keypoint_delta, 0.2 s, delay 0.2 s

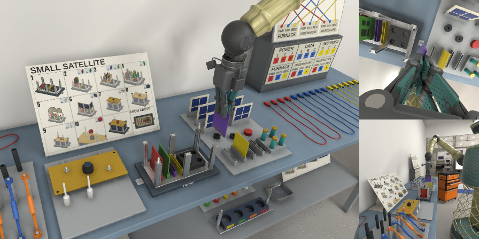R 179 493 770, 0 100 0, 88 0 48, 2. Camera 1518, 5 57 82, 100 -9 0

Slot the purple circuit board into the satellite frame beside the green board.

R410501461501500501493500497
